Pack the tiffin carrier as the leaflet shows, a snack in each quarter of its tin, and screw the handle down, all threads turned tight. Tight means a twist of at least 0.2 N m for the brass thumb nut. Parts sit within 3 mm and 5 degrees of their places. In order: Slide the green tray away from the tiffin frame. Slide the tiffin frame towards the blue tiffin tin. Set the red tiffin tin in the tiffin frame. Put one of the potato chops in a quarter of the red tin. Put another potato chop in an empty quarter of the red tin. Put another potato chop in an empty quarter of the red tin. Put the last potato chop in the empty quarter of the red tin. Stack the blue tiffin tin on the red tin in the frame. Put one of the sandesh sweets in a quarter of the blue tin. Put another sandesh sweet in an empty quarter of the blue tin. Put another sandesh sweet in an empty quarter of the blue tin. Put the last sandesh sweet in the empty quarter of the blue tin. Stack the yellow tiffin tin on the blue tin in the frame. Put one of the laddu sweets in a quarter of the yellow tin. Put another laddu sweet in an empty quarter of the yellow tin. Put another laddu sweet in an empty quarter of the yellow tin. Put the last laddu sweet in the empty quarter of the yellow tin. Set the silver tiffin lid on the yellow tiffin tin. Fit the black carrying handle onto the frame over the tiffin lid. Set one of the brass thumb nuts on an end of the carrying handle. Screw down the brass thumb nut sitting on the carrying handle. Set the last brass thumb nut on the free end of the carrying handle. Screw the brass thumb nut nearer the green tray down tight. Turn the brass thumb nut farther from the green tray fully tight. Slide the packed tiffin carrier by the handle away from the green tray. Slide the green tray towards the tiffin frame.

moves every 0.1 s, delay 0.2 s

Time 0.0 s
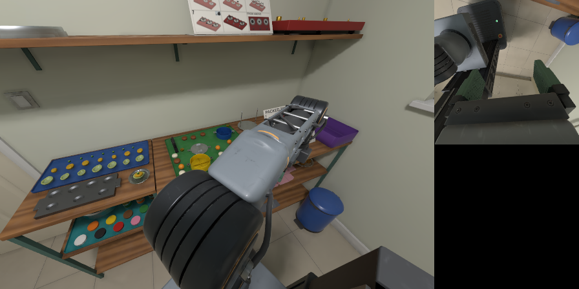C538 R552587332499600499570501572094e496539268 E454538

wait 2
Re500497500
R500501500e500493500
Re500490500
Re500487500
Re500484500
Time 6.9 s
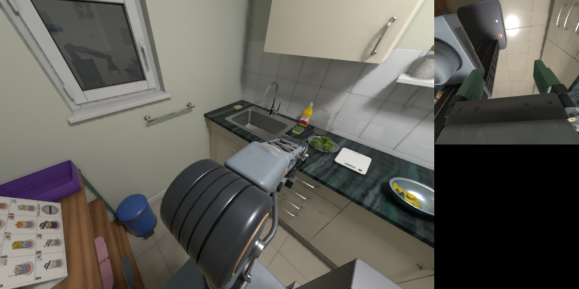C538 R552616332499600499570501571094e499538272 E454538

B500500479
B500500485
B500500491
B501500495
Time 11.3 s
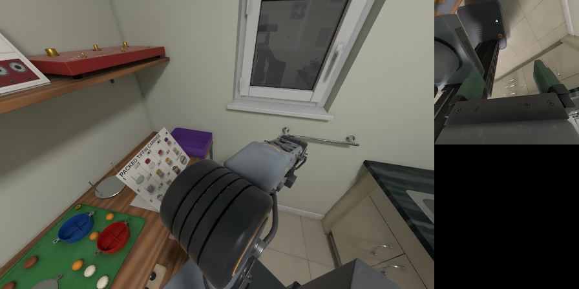C538 R552616332499600499569501572094e500538272 E454538

B507501568
B506501564
B506501559
B505501553
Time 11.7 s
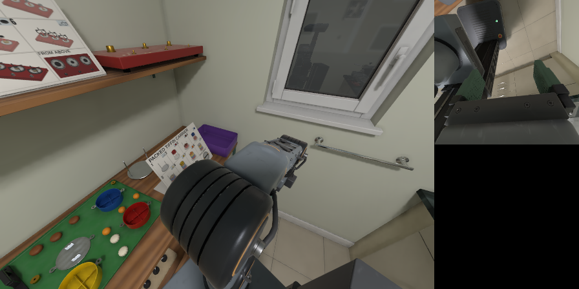C538 R552616332499600499569501572094e500538272 E454538

B505501547
B504501542
B503501535
R500500500500501500500 B503501528
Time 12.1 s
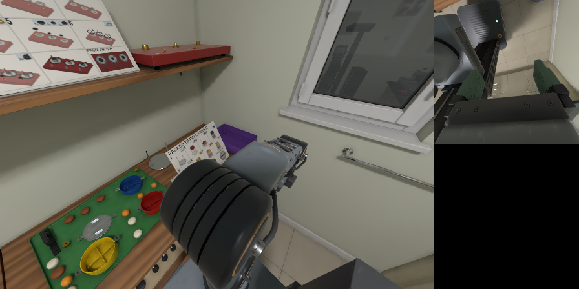C538 R552616332499600499569501572094e499538272 E454538

R501500499 B502501522
B501501515
B501501508
B505501503
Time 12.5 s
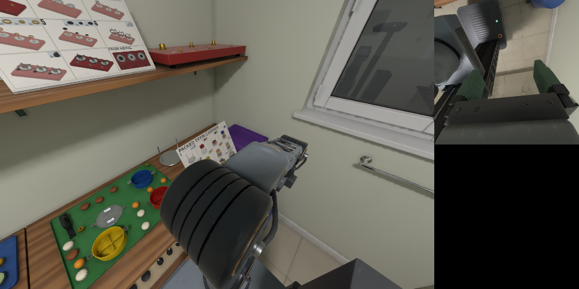C539 R552616332499600499570501571094e499538272 E454538

B515501500
B525501498
B528500494
B519500492
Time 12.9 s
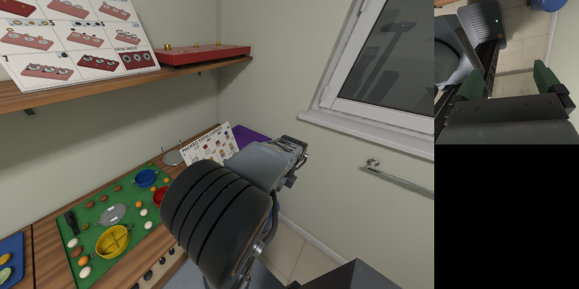C538 R552616332499600500570501571094e500538271 E454538

hold
hold
hold
hold
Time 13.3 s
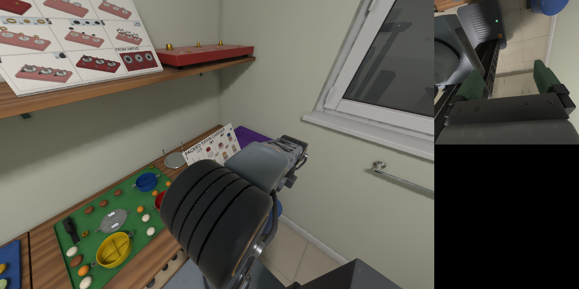C538 R552616332499600499570501571094e499538272 E455538

hold
hold
hold
hold
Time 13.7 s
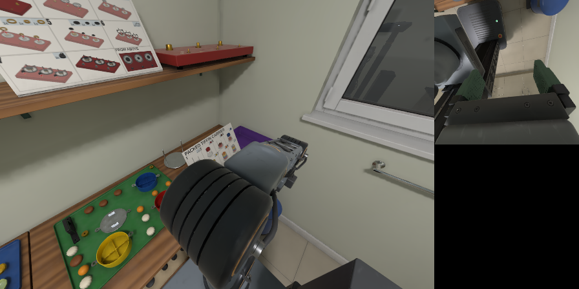C538 R552616332499600499570501571094e499538272 E454538

hold
E503501
E519505
E547513
E581523
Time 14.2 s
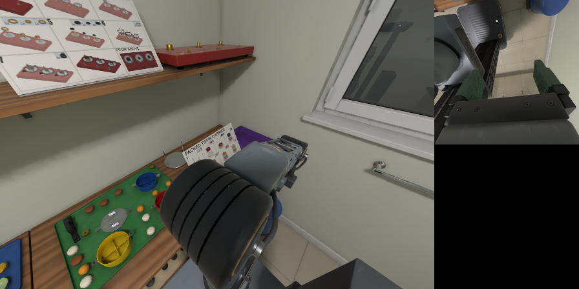C539 R552616332499600499570501571094e499538272 E455538

E612532
E633538
E642541
E637539
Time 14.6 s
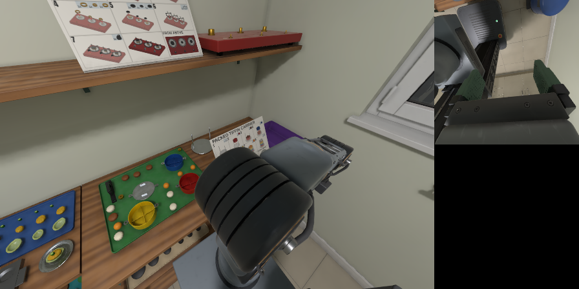C543 R578615314499600500587501549094e511537271 E471543

E618534
E588525
E553515
hold
